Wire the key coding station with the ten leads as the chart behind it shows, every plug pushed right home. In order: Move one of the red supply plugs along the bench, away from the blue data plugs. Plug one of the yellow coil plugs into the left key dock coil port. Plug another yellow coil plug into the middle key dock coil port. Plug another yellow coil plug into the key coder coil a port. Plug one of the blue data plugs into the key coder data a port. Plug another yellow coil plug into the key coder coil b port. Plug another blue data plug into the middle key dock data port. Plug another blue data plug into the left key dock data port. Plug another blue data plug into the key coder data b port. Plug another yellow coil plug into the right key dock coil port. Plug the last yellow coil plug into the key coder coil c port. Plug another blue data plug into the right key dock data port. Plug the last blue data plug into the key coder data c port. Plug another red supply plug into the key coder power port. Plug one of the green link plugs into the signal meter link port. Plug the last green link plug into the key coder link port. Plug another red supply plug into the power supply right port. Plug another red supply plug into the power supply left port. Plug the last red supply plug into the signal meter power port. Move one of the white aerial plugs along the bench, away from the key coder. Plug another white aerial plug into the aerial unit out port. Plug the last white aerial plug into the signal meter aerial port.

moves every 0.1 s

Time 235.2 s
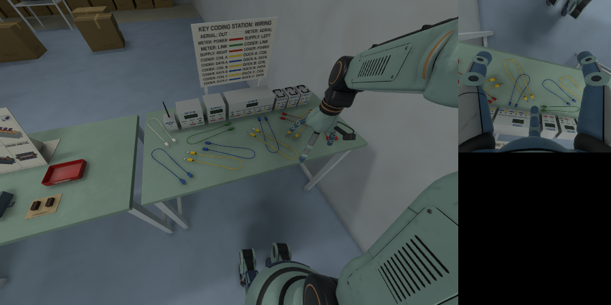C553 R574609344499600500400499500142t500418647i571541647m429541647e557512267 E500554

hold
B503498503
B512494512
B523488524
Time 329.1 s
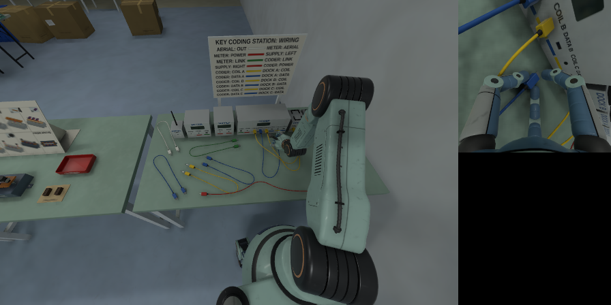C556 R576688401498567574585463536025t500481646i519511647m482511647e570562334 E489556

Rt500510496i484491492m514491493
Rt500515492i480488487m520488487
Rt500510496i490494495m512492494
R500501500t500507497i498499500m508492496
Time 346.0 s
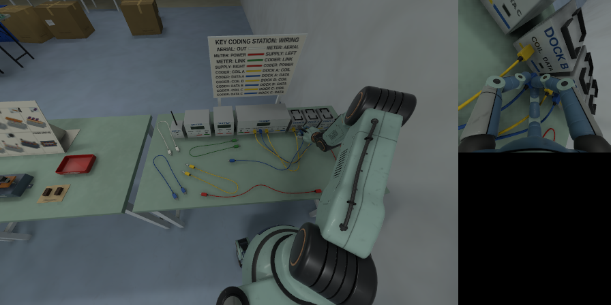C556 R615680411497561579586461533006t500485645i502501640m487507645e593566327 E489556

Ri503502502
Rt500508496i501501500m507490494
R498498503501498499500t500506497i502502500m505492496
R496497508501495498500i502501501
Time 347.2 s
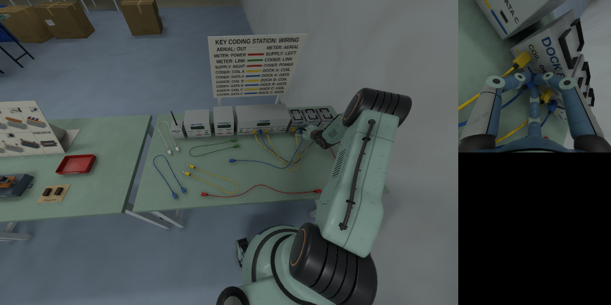C556 R614680415494560580583459537010t500484645i507504643m486508645e593567328 E489556

Rt500508496i497498498m509490494
Rt500510496i495497497m511489493
R500500502t500512494i493496495m514487490
R500500504t500519489i486492489m523483482
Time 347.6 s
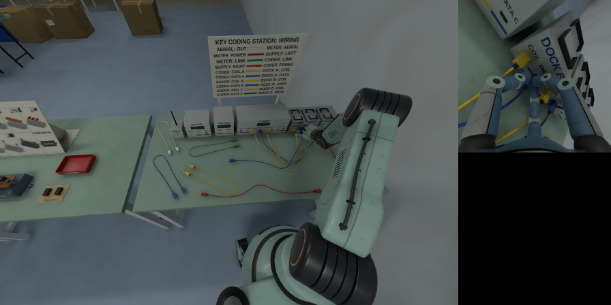C556 R614679415494560580583459537007t500485645i503502640m486507645e593567328 E489556

R500500506t500524486i483491486m528480477
R499500507t500524485i485491487
R499500509i486492488
R499501511i487493490m528481477
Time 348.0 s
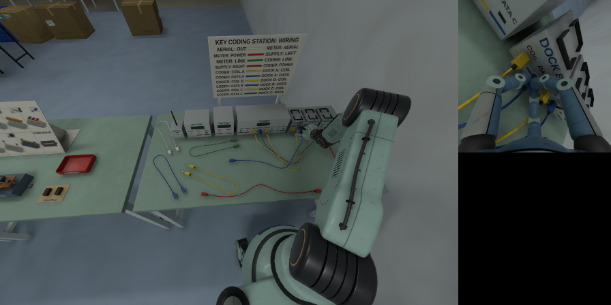C556 R614679416494560580583459537004t500485645i500500637m486506645e592568329 E489556

R499501512t500523486i486493489m530484478
R499500512
Ri489494491
hold
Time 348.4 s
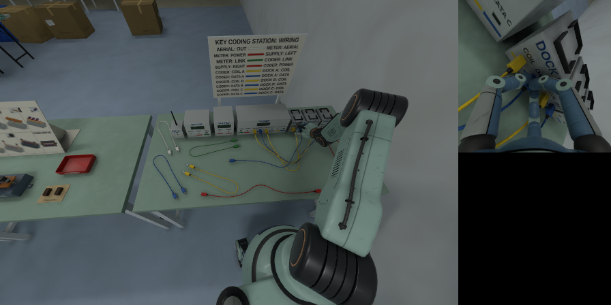C556 R614679418494560580583459537005t500485645i498499636m486507645e592568329 E489556

hold
hold
R500500505
R500500507
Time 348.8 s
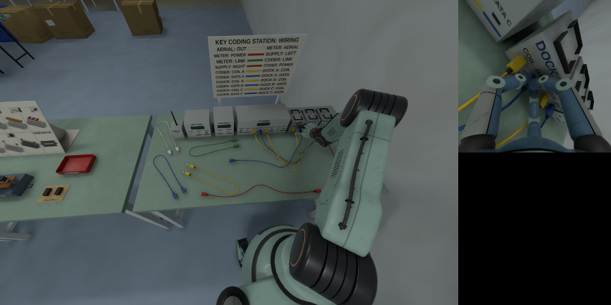C556 R614679418494560580583459537005t500485645i498499636m486507645e592569330 E489556

R499500508
Ri490494493m529483477
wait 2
R500500502
R500500497
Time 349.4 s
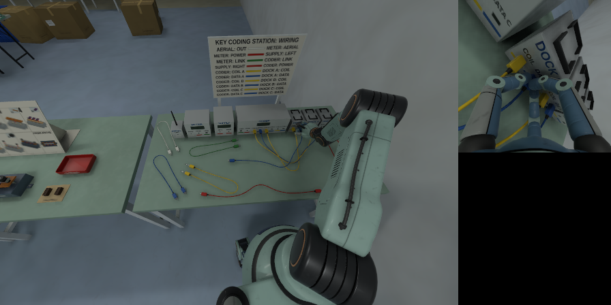C556 R614679418494560580583459537005t500485645i498499636m487507645e592569329 E489556

hold
R499500498t500521488i491495494m526483480
Rt500522487i490494492m527482478
R500500499t500523486i489493490m528481476
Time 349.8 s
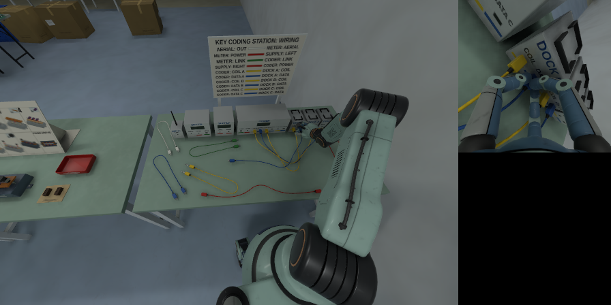C556 R614679417494560580583459537005t500486645i499500637m487508645e592568329 E489556

R500500499t500517490i491494493m523485484
Rt500506497i497498498m508494496
R500500498t500499500i501501500m499501500
Rt500497500i503502501m498501500
Rt500496500i504502501m496502500
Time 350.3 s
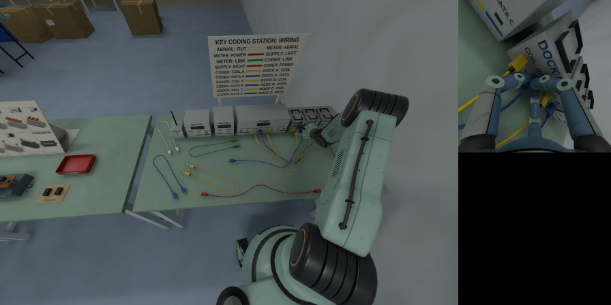C556 R614680417494560580583459537008t500483645i500501637m485510646e592568329 E489556

hold
hold
Rt500498500i510506504
Rt500498501i513507507m499501501
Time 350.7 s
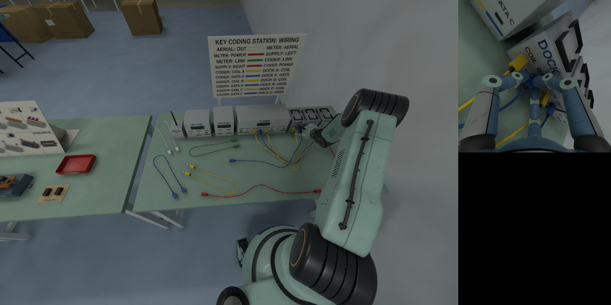C556 R614679417494560580583459537017t500480645i507504640m482511646e592568329 E489556

R500499498t500497501i513507507m498501501
R500496495i509505505
R496488490500499500500i507504503
R490481484500497500500i504502501
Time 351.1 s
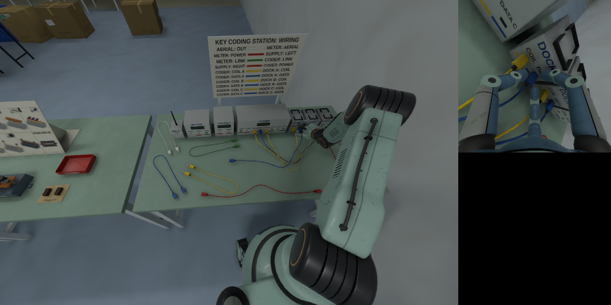C556 R613677414493560580583459538028t500477646i518510646m480511647e592565328 E489556

R477477478499490500500
R463479473498483500500
R455485473499479500500
R450491474499477500500
